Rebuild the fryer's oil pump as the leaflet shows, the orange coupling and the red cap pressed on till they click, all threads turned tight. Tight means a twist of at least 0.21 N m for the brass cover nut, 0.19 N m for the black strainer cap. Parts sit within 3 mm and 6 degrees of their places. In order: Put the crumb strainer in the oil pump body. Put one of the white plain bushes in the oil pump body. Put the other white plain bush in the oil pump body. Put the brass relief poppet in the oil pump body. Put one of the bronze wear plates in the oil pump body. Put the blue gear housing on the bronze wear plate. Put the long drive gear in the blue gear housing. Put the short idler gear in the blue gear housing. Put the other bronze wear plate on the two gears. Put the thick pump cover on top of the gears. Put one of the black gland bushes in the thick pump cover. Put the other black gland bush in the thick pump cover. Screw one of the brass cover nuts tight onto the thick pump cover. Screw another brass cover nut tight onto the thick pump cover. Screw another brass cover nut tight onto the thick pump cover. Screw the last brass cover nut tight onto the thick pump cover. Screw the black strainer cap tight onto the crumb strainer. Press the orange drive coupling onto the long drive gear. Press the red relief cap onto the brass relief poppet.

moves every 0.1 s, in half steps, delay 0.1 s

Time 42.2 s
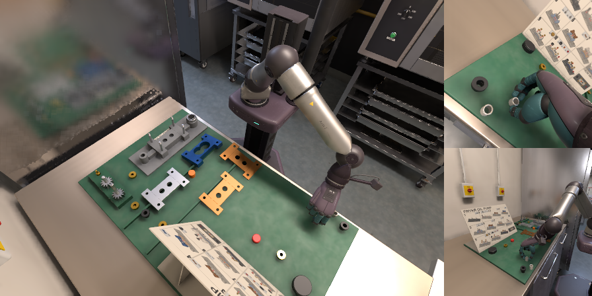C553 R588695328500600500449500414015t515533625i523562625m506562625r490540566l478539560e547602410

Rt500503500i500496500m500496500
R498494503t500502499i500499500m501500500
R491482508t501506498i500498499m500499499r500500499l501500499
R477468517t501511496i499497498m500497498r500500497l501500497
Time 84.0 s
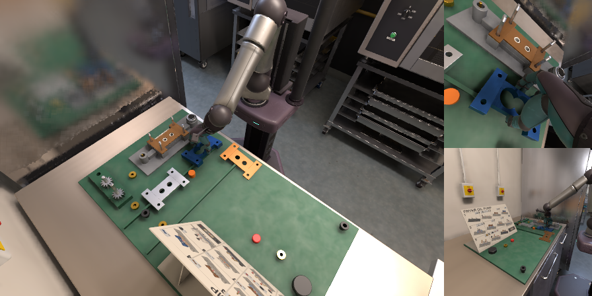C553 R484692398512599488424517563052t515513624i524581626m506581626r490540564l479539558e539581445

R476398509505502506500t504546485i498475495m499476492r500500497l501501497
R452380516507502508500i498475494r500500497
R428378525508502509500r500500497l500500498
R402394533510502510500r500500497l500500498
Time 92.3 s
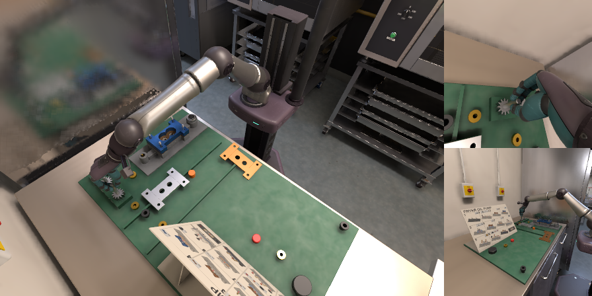C553 R413676344500600500405500467004t515536625i524554625m506555626r490540566l479539559e499609420

Rl501500497
R500494503i499497498r500500497
R500478503r500500497l501501498
R502460507500498500500l500500498
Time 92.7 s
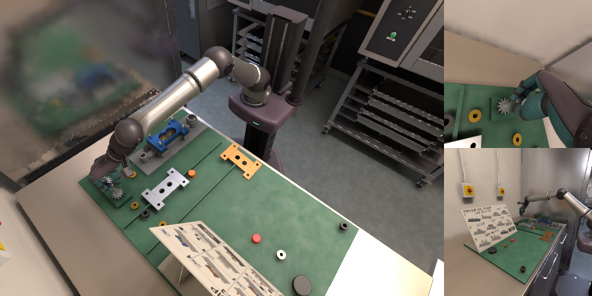C553 R414676344500600500405500467003t515537625i524555625m506555626r490540562l479539556e499609420

R515436527499494502500i499496499m500494497r500500497l500500498
R528422552499488502500t500511497i499495499r500500497l500500498
R546418581499482502500t500512496m499493496l500501498
R559424603499476502500r500501498l500501498
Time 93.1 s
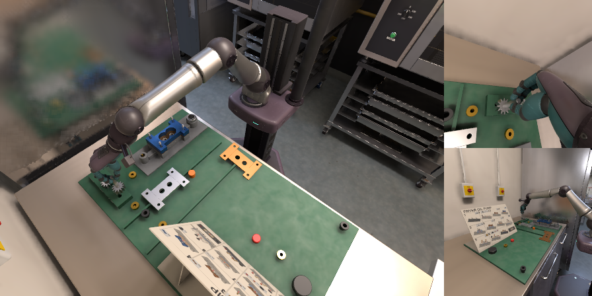C553 R417665350499600499407499463003t515537625i524555626m507555626r490540559l479540553e503600427

R568432618499474502500r500501498
R574438624500472500500i498495498m500493497l500501499
R574444627500472500500r500501499l500501499
R576450628500472500500
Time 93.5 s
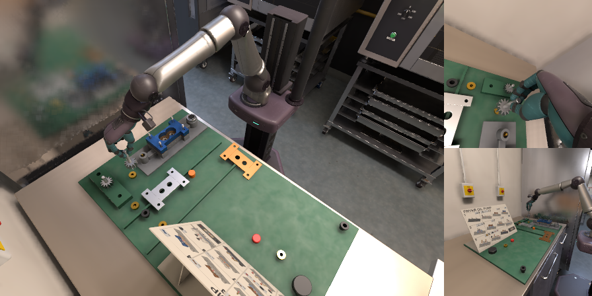C553 R428655370498600499414498449003t515538624i524555626m506555626r490541557l478541552e514585447

R576456631500474500500
R577464632499474502500i499494498r499501499
R576476634499472502500
R577488632499472502500
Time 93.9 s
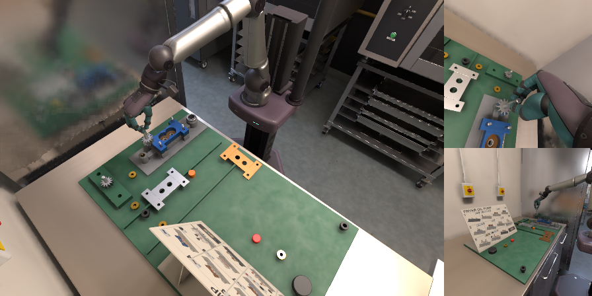C553 R440649391497600498423496437003t515538624i524555626m506555626r490542556l478541551e529578465

R572512623500474500500
R563536609500476500500
R545554580500480500500
R527558551500484500500
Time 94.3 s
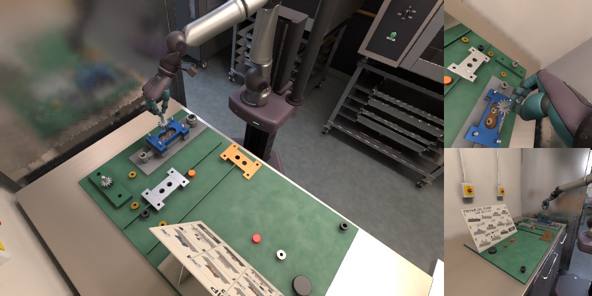C553 R450653409497600497432496427002t515538624i524555626m506555626r490542556l478541551e542576472

R513542525
hold
hold
R500500503
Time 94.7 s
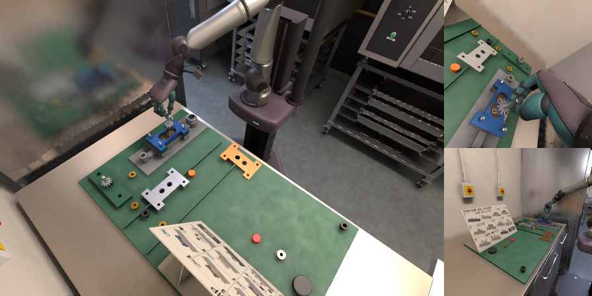C553 R452659412497600497435496424002t515538624i524555626m506555626r490542556l478541551e543576472

hold
hold
R499502502498494499500
R499506502498488499500
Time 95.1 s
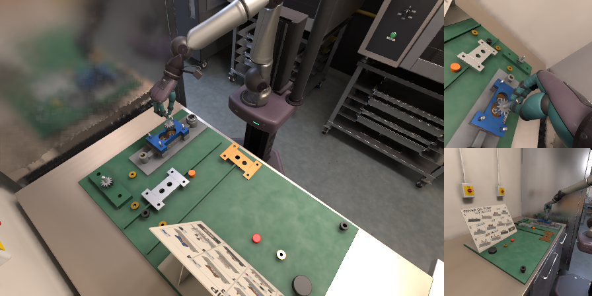C553 R452659412497600497436496424002t515538624i524555626m506555626r490542556l478541551e542576472

R499514502
R499520502
R500524503
R500524503
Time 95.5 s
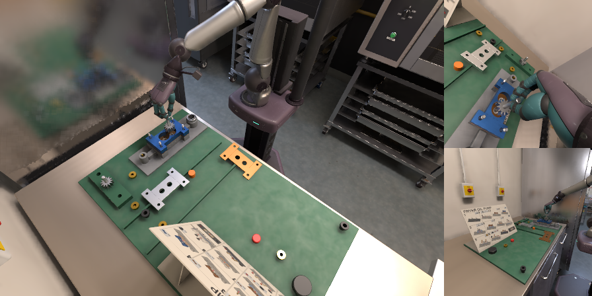C553 R452662412498600496439496421002t515538624i524555626m506555626r490542556l478541551e540576471

R500526503
R502526501
R502526501
R502524501
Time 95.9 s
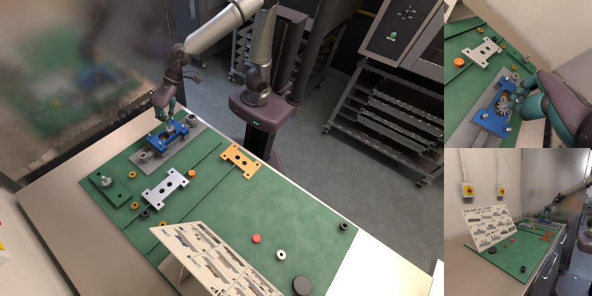C553 R451666412498600496439496421002t515538624i524555626m506555626r490542556l478541551e538576471

R502520501
R502516501
hold
hold
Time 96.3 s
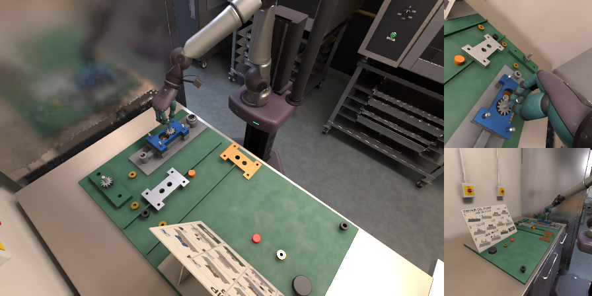C553 R452670412498600496439496421002t515538624i524555626m506555626r490542556l478541551e536576470

hold
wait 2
Rt499508497i499496498m500495497
R500496503t500503499i500499499m500498499
Rt500499500i500501500m500501500
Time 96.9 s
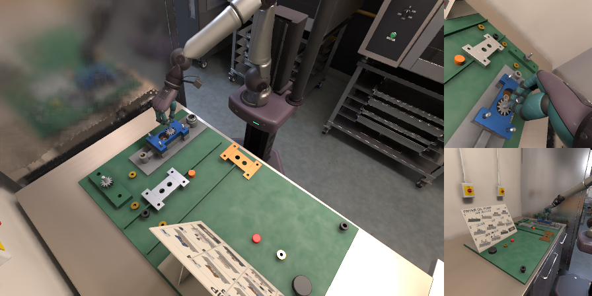C553 R452670412498600496439496421003t515537624i524555625m506555626r490542556l478541551e536576470

R500490503t500497500i500503500m500503500
R500472500t500495500i500505500m500505500
R495452496t500487499i501514499m500515499r500500503l500500503
R475440473t500490500i500512500m500512500r500499504l500499503
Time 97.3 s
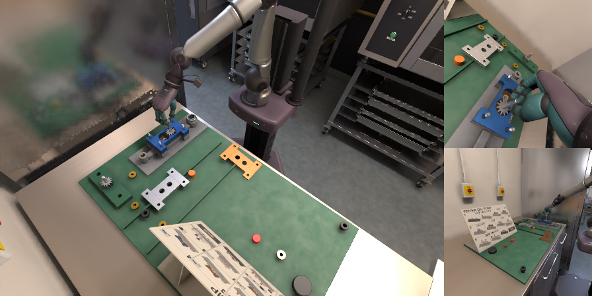C553 R451667412498600496439496421011t515533625i524559625m506559626r490542556l478541551e538576471

R450440447i499508500m500507500r500498507l501498506
R422458418501502498500t500499500m500501500
R405482400501504498500r500499505l500500503
R397506391501504498500i500499500r500500502l500500502
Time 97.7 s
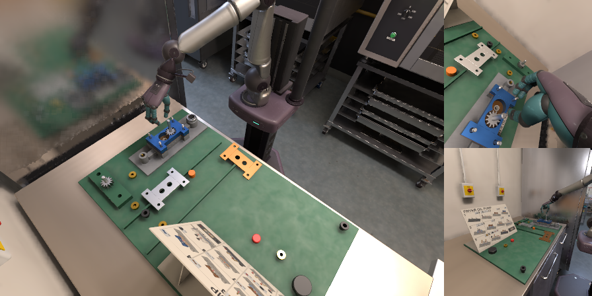C553 R443659403498600497439496421030t515524624i523569625m506569626r490540563l479539557e528578466

R395520387501504498500r500500502l500500502
R394530386503504500500
R395538387502504501500
R397544388502504501500
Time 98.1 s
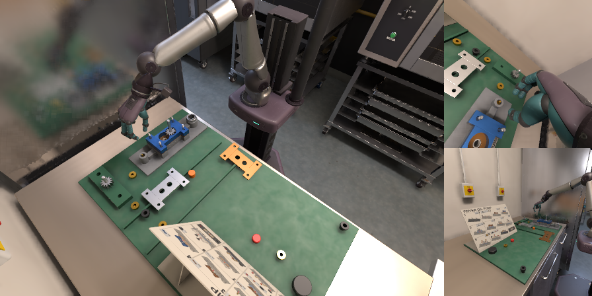C553 R426662384500600498437499422029t515525624i524568625m506569625r490540566l478539559e509585453

R398550389500504500500
R403552393500504500500
R410554401500504500500
R426550418
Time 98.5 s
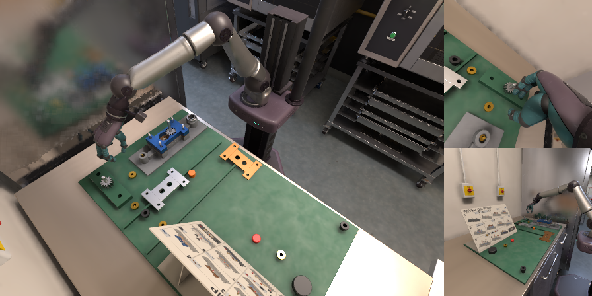C553 R410670366501600500436500424029t515525624i524568625m506569625r490540566l478539559e493601439

R445544440
R467528464500502503500
hold
hold
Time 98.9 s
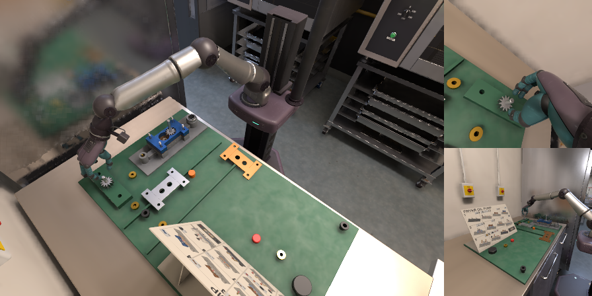C553 R401676356501600500435501424029t515525624i524568625m506569625r490540566l478539559e487611431

hold
hold
hold
R500520503t500504500i500496500m500495500
R500536503498500499500
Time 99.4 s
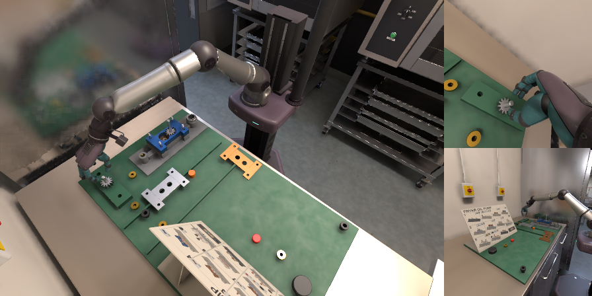C553 R400677356500600500434500425029t515525624i524568625m506569625r490540566l478539559e487611431

R502544504t500504500i500496500m500495500
R500538503t499504500i500496500m500495500
Rt499504500i500496500m500495500
R500512503i500496500m500495500
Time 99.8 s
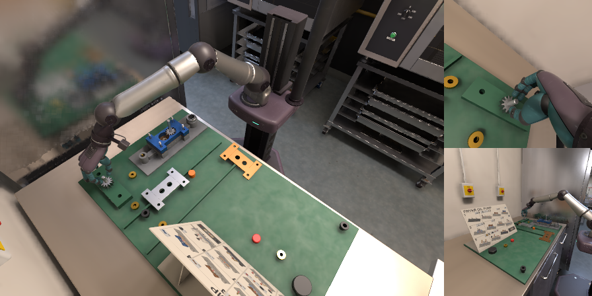C553 R401683356501600500434500425017t515530624i524563625m506562625r490540566l478539559e485613431

Rt500504500i500496500m500495500
Rt500504500i500496500m500495500
R502498501t500504500i500495500m500494500
Rt500504500i500495500m500499499
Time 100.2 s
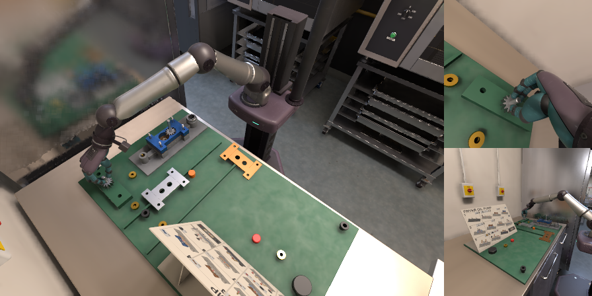C553 R400684356500600499434500425008t515535624i524558625m506556626r490540566l478539559e485613431

Rt500501500i500499500m500499499
Rt501504498i499499499m500497498
Rt501507497i499497498m500495498r500500497l501500498
R502494501
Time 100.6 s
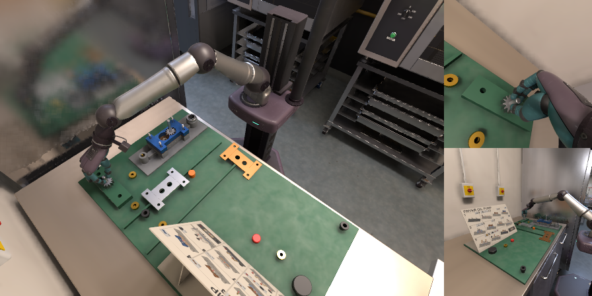C553 R400684356501600500434500425005t515536624i524557625m507555625r490540566l478539559e485613431

R502474501l501501497
R507452508500498500500r500500497
R527430531499486502500t500507498i499496499l501500498
R555420560499472502500t500508498r500500497l500500498
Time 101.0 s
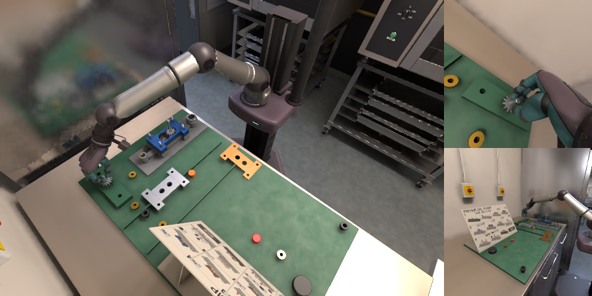C553 R401680356500600500435500424004t515536624i524557625m507554625r490540562l479540556e486610433

R580420589499458502500t500509498i499495499m499496499r500500497l500500498
R600426607499450502500t501510497i499495498m499495498l500500498
R610438617497446500500i499494498r500501497l500501498
R616446619497444500500i499493498m500495498l500501498
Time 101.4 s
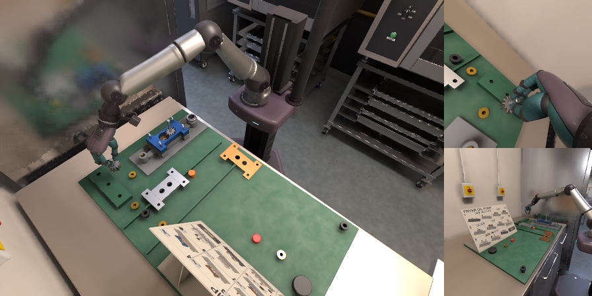C553 R413668370499600499453499412003t515537624i524557625m506554625r490540559l479540553e494595451

R618456623498444499500l500501498
R618464623498444499500
R616480622498444499500t500510497r500501499l500501499
R611498615498446499500
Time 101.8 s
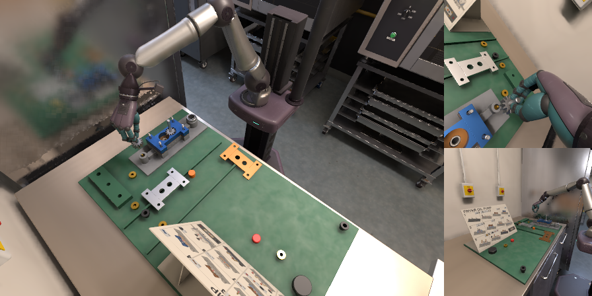C553 R431661390499600498482497402003t516537624i524556626m506553625r490541557l478541551e505585467

R589522591498456499500
R563538563498466499500r500502499
R534536534500480497500
R517522518
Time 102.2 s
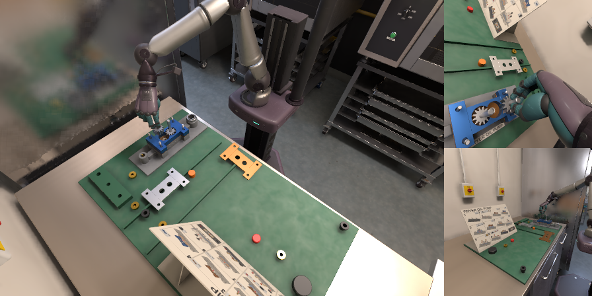C553 R444665404500600497505497400003t515537624i524556626m506553625r490543556l478542551e511582473

R507508508500496497500
hold
hold
hold
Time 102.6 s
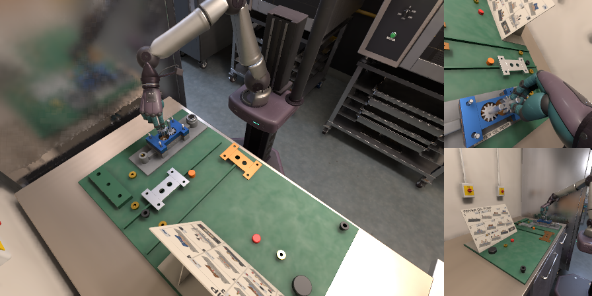C553 R446667405501600496508496400003t515537624i524556626m506553625r490543556l478542551e510583474

R499500502498494499500
R499504502497488498500
R497512500497488498500
R500520500
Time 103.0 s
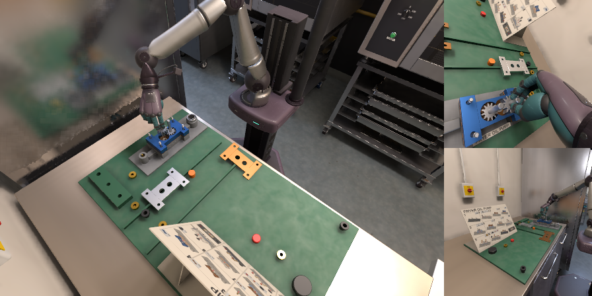C553 R445668405502600495513495401003t515537624i524556626m506553625r490543556l478542551e508584474

R503524500
R504524501
R503524502
R502526501
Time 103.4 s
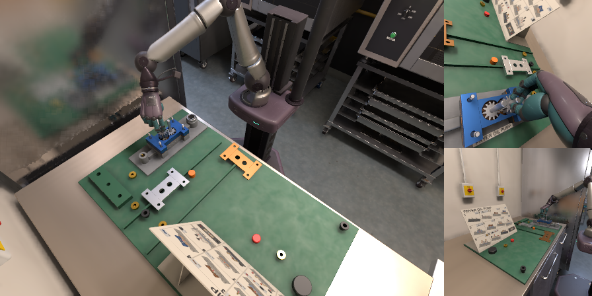C553 R445672405503600495514495401003t515537624i524556626m506553625r490543556l478542551e505585474

R502526501
R502526501
R502520501
R502514501
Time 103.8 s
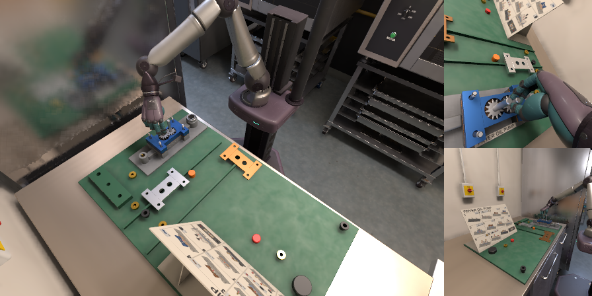C553 R445676405503600495514495401003t515537624i524556626m506553625r490543556l478542551e503586474

Ri498493497m500496499
R502502501
hold
hold
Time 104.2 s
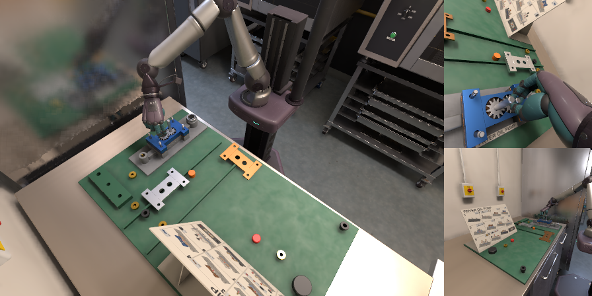C553 R445678405503600495514495401003t515537624i524556625m507553626r490543556l478542551e503586474

hold
hold
R503498500
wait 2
Rt500505499i499497499m500498499
